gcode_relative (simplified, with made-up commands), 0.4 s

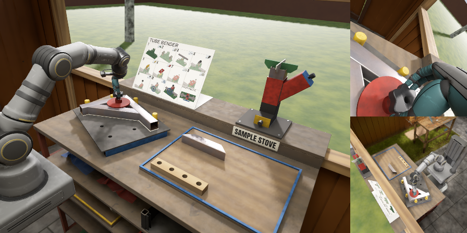R 578 121 129, -2 -8 -100, 52 85 -8, 52, tips 12 7 104, 17 71 105, 3 71 105. Base. Camera -134 -716 604, 72 50 -48, 59 -81 4

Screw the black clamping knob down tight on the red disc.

G91 G1 X0.5 Y-1.4 Z0.7 A-1.5 B0.8 C28.2 S46.6
M100 (index) 0.0 -4.8 0.0
M100 (middle) 0.0 -4.3 0.0
